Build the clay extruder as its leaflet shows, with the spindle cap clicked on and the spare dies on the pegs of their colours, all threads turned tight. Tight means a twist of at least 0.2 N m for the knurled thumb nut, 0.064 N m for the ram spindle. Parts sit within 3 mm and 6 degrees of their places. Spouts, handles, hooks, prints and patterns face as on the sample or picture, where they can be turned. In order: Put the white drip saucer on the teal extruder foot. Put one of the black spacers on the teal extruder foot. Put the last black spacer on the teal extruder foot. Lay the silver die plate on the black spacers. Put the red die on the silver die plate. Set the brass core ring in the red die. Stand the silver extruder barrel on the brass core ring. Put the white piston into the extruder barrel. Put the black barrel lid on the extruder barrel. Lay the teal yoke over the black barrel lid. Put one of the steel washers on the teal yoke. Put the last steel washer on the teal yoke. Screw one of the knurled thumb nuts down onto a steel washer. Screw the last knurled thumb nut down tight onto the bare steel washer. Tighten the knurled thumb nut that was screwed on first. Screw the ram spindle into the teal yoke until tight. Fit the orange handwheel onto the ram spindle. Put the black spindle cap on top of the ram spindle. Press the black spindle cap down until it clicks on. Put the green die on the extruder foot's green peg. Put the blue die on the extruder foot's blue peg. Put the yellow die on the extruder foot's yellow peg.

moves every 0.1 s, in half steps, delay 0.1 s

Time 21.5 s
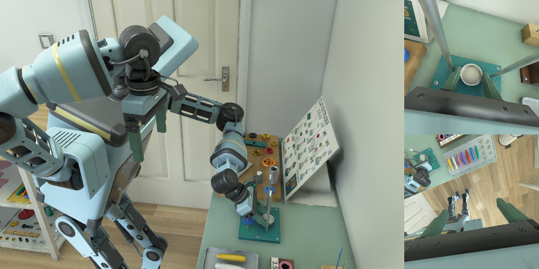C531 R469602406499600500471500404110e398570385 L552719464570571488484499401048e523661545

hold
L499506502499500502510
L499506502499500502505
hold
hold
L500498500
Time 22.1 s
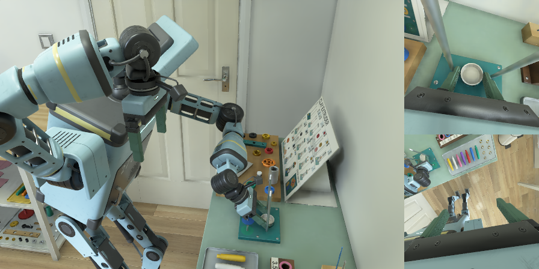C531 R469602406499600500471500404110e398570385 L552719464569571488484499401053e523661545

hold
hold
hold
L487486502
L475470506
L474466514
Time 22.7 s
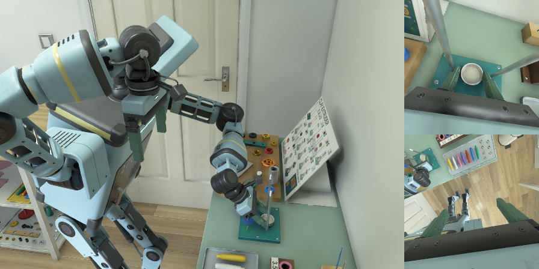C531 R469602406499600500471500404110e398570385 L551718465569571488484499401052e523661546

L482472527
L493476555500502500500e508478556
L503478582500506500500e506472585
L506480598502506501500
L504482603502506501500
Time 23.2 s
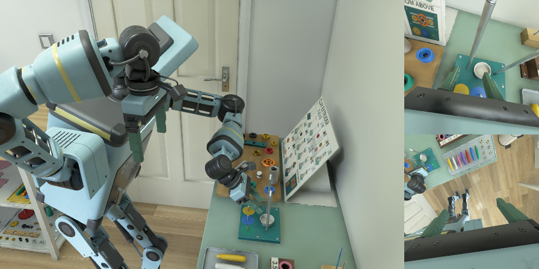C531 R469602406499600500471500404110e398570385 L547710476569571486482499402052e524655558

L502484603500506500500
L499486604500506500500e473474613
L497486603500506500500e462472612
L497486605500506500476e450474612
L495488604500506500500e438476614
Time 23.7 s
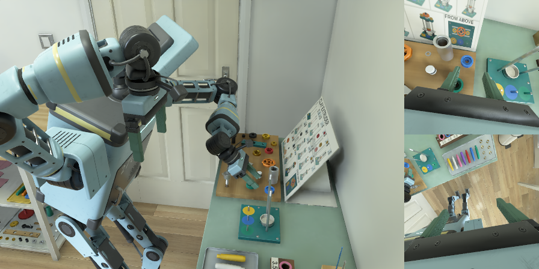C531 R469602406499600500471500404110e398570385 L548706504568571483476499403052e518649588

L493490604500506500500e428480608
L489490602500506500500e416480604
L489490604500506500500
L489490604500506500500
L487494603502506501500
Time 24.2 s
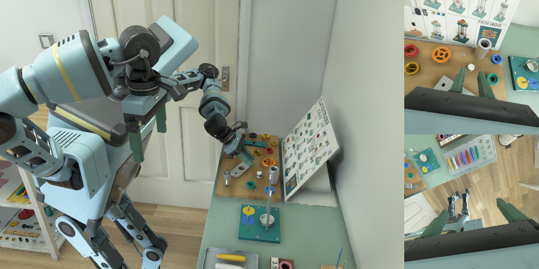C531 R469602406499600500471500404110e398570385 L545703532568571479470499404028e497644617

L483494602502506501500
L482494604500506500500
L480496603500506500500
L480498603500506500500
L478500603500506500500e383484520
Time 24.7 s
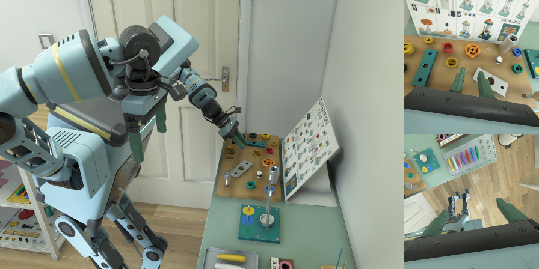C531 R469602406499600500471500404110e398570385 L541701559566571475465500406028e464639635

L477502602500506500500e394474511
L476506598500506500500
L475508589
L483508566500504500500
L489506543
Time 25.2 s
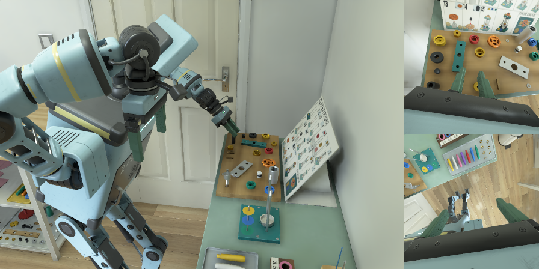C531 R469602406499600500471500404110e398569385 L535702586564571472460499408028e439630637

L495506521
hold
hold
hold
hold
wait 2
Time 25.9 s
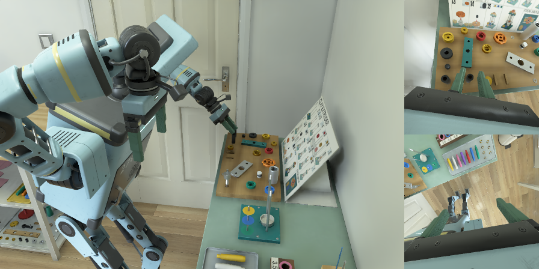C531 R469602406499600500471500404110e398569385 L533704591564571471459499409028e437626637

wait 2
L501522498
L501542498
L503542499
L502530501
hold
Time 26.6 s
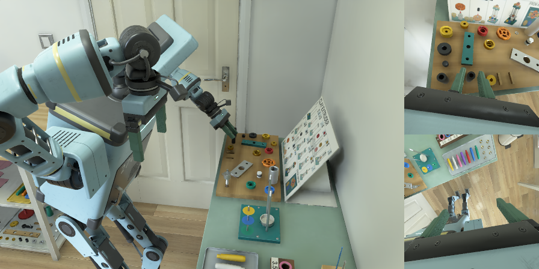C531 R469602406499600500471500404110e398569385 L534711591564571471459499409028e439631637

L500504500
hold
L500500500500500500471
hold
hold
hold
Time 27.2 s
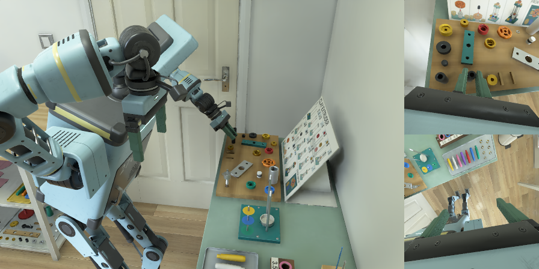C531 R469602406499600500471500404110e398569385 L534712591564571471459499409019e440632638

hold
hold
L500482500
L503462497
L514454477
L529456453
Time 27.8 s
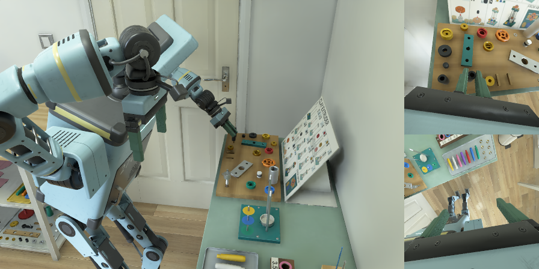C531 R469602406499600500471500404110e398569385 L534707591564571471459499409017e439630637

L539454433
L539454418
L538454410
L535456406
L531458405
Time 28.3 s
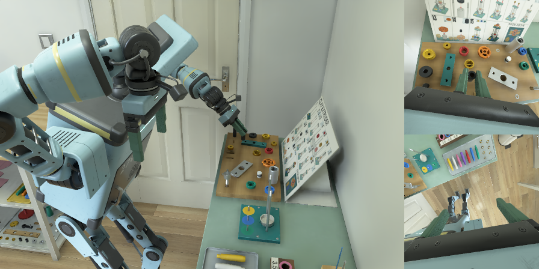C531 R469602406499600500471500404110e398569385 L544695570564571471459499409017e451634637

L528460402
L527462401
L523464400
L520464401
L518464400
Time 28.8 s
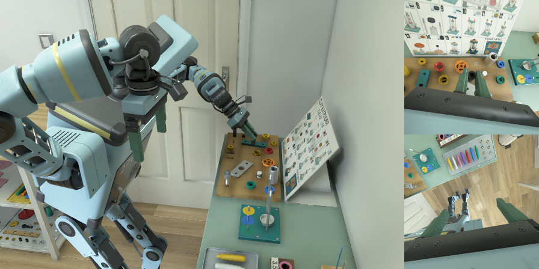C531 R469602406499600500471500404110e398569385 L550684544564571471459499409017e477639630

L517466398e600500434
L515466397e597492424
L511468398e589490417
L509470397e582490412
L507468396
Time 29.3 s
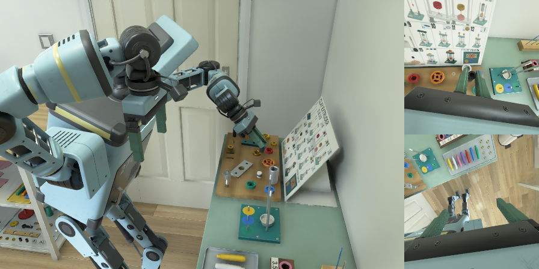C531 R469602406499600500471500404110e398570385 L554675517564571471459499409017e504638611

L503472397
L501470394
L499474396e547482396
L497476395e539478397
L495476394501502498500
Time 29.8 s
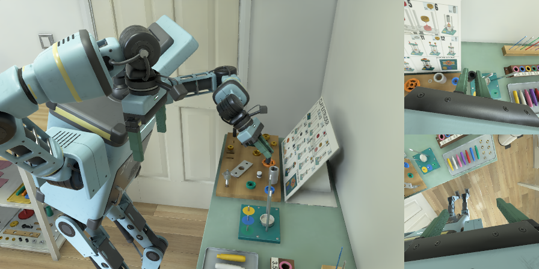C531 R469602406499600500471500404110e398570386 L555667489564571471459499409017e521635585

L491482395
L489484394
L487494398e507490396
L486502408
L491512435
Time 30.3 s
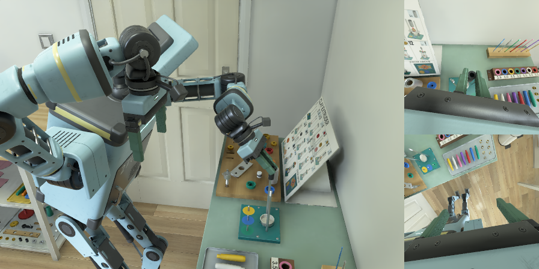C531 R469602406499600500471500404110e398569386 L552664461564571471459500409017e526632556

L496518463
L499512485
hold
hold
hold
hold
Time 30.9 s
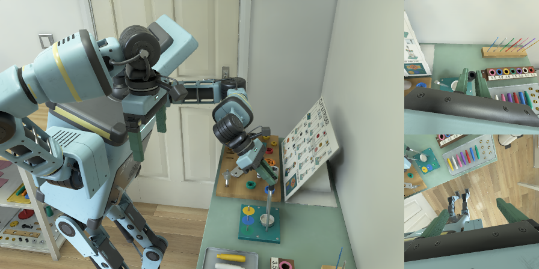C531 R469602406499600500471500404110e398569385 L551666453564571470458500409017e526633546

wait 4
L500504500
L503508499
L503510499
L500510500
L498512499
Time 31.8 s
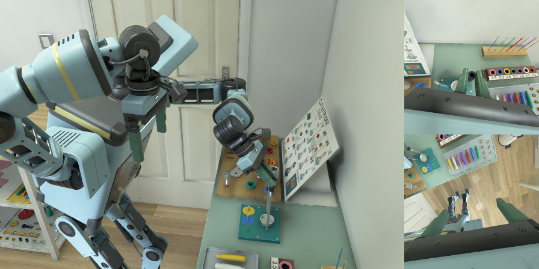C531 R469602406499600500471500404110e398569385 L551668453564571470458500409017e526633546

L500512500
L500508500
hold
hold
hold
L500524500
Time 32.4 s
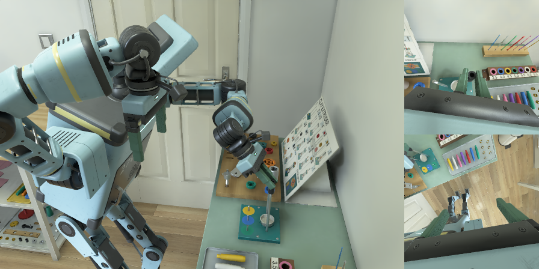C531 R469602406499600500471500404110e398569385 L551670453564571470458500409017e526635546

L500550500
L500574500
L500582500e499538497
L500588500
L500588500
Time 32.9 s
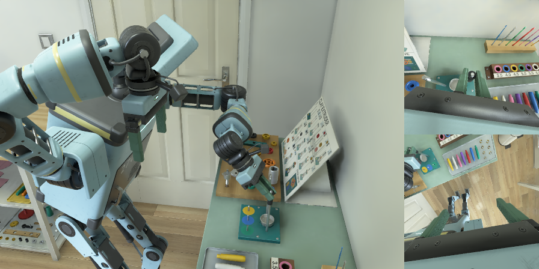C531 R469602406499600500471500404110e398569385 L551684453564571471459500409017e526642546

L500588500
L500588500
L500578500e492538493
L500566500e494530494
L500546500
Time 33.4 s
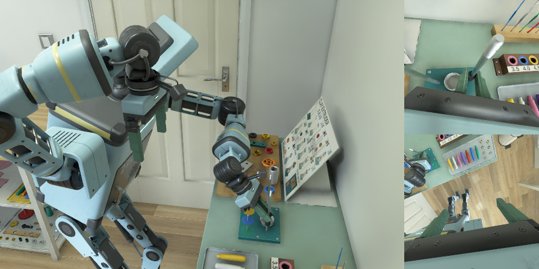C531 R469602406499600500471500404110e398570385 L551707453564571471459500409017e524655545

L500530500
hold
L500504500
hold
hold
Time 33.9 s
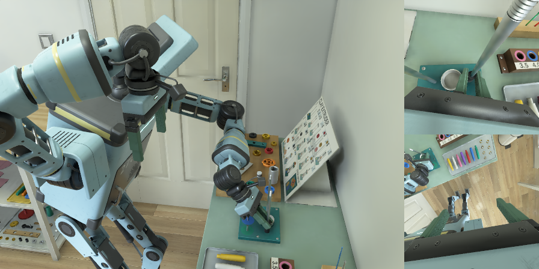C531 R469602406499600500471500404110e398570386 L551713453565570470459500409017e523658545

L500504500499498502510
L500504500499498502508
L500502500500500500500
hold
hold
hold
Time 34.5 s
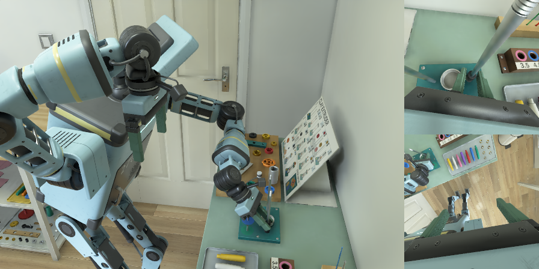C531 R469602406499600500471500404110e398570385 L551714453564571471459499409025e523658544

hold
L485490507
L467480516
L459476526
L459478537
L474480561e506484555
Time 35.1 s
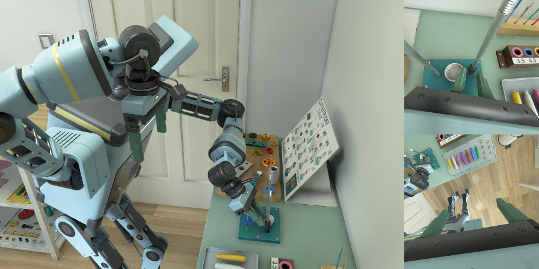C531 R469602406499600500471500404110e398570385 L545711456564571471459499409025e524657547

L489482585e504478580
L503484601e499480599
L508488605e490482605
L509492605e483482608
L511488601e475480608
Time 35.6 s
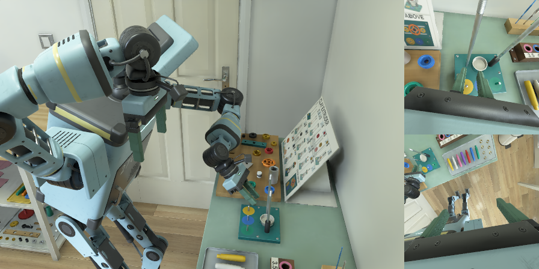C531 R469603406499600500471500404110e398570385 L543706479565570471459499409025e524653569

L510492603e466480607
L512492604e456480607
L509492605e446480606
L508492605500500500504e436480603
L506494604e429478598
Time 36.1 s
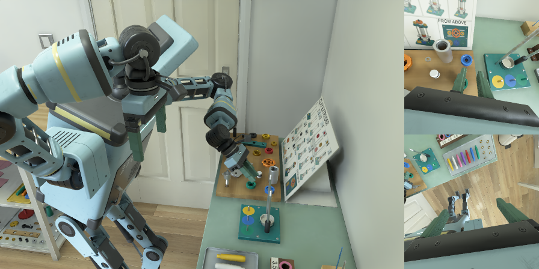C531 R469602406499600500471500404110e398570385 L546703507565570471459500409025e513647598

L506494604
L502494603
L501494604
L499496606
L497496605
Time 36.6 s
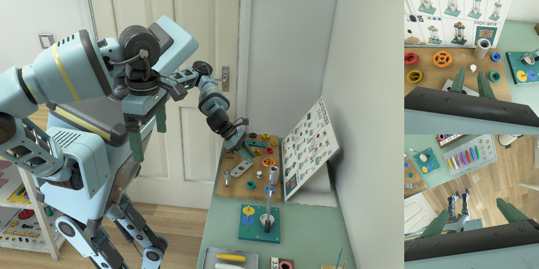C531 R469602406499600500471500404110e398570385 L547702535565570471459500409029e491643623

L496496602
L495498604
L490500605
L489498604e403484523
L487498603e407484516
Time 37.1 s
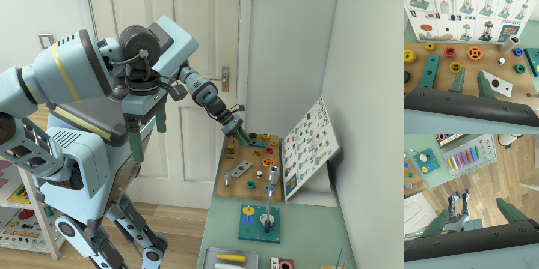C531 R469602406499600500471500404110e398570385 L545701563564571471459500409029e462638635

L485502603e418478509
L480506603501500503500e431468503
L479504601e443460499
L477506594e455458497
L478508586e465462496
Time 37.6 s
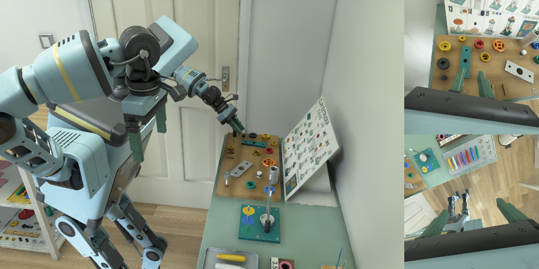C531 R469603406499600500471500404110e398570385 L540702590564571471459499409029e442631638

L480508567e472480496
L484506545e475496498
L491504520e485504499
L497502508e498502499
L500502500
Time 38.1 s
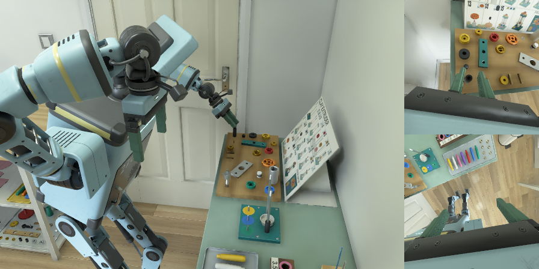C531 R469602406499600500471500404110e398570385 L536703605564571470459499409029e435627637

hold
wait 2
L500500500
hold
hold
L500514500
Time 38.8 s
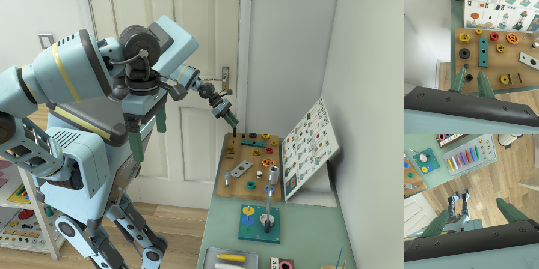C531 R469602406499600500471500404110e398570385 L536703606564571470458499409029e435626637

L499528502
L499534502
L501532503
L502526501
L500516500
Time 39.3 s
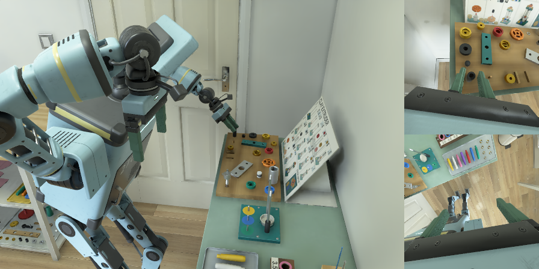C531 R469602406499600500471500404110e398570385 L536711606564571470458499409029e438628637

hold
hold
hold
L500502500500500500471
hold
hold
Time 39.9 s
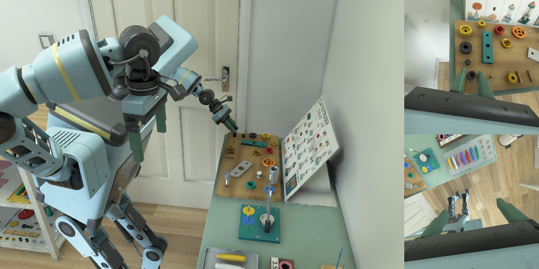C531 R469602406499600500471500404110e398570385 L536712606564571470459499409019e440628637

hold
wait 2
L500480500
L500460494
L504450472500504500500e488486498
L508448448500506500500e496488499
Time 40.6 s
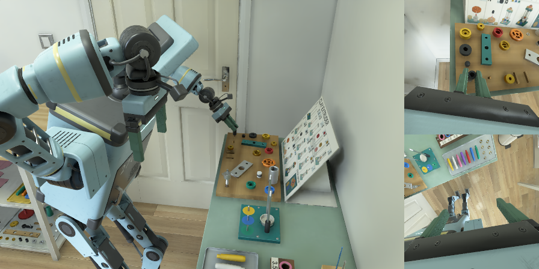C531 R469602406499600500471500404110e398570385 L536708605564571470459499409017e438627637

L512446424501508498500e509494499
L513448409500510500500
L514450401498510499500
L515454399498510499500
L515456397500510500500
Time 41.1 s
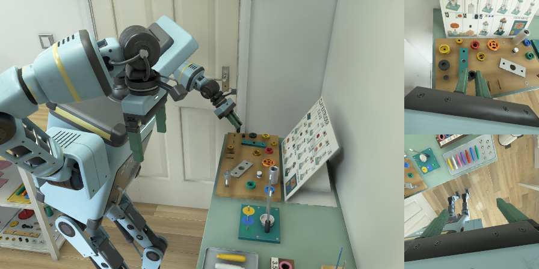C531 R469602406499600500471500404110e398570386 L539694585561571466452500412017e441626637

L515458397500510500500
L515460397500510500500
L515462397498510499500
L516462395498510499500
L514464395500510500500
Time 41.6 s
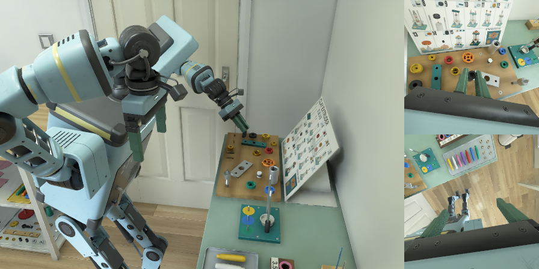C531 R469602406499600500471500404110e398570386 L542683558558571461444500417017e459633636

L514466395500510500500
L516466395500510500500
L516468395500510500500e604518446
L514470395500510500500e601510436
L516470395500510500500e599506425
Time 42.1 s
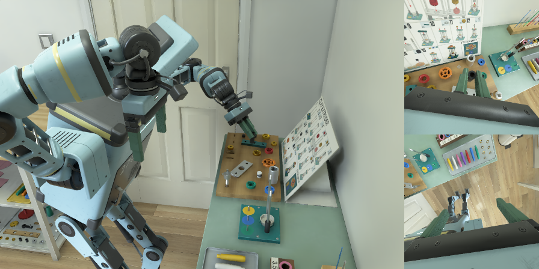C531 R469602406499600500471500404110e398570386 L546674530554571455437499423017e486640625

L515474393500510500500e593506418
L515472393501510498500
L515474393499510497500
L515482393500510500500
L515484393500508500500e559494404
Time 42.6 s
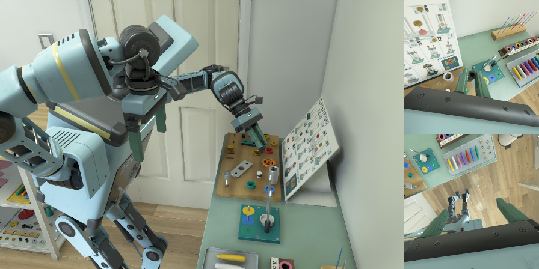C531 R469602406499600500471500404110e398569386 L550666501550571451430500429017e510641603

L514492395500508500500e549494405
L513502405498508499500e536500415
L509510431498508499500
L505518462
L503510484
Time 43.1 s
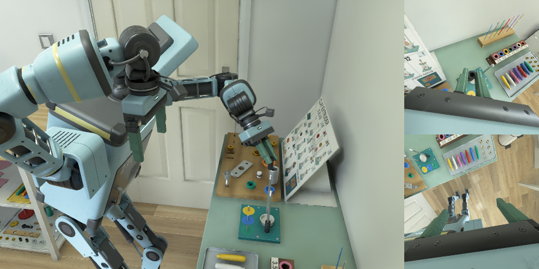C531 R469603406499600500471500404110e398570385 L554665475546571447425500434017e522641580

hold
hold
hold
hold
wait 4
L500504500
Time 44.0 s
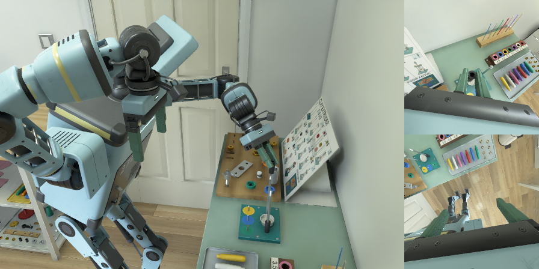C531 R469602406499600500471500404110e398570385 L554667473546571446424500435017e523642579

L500508500
L500510500
L500510500
L500512500
L500512500
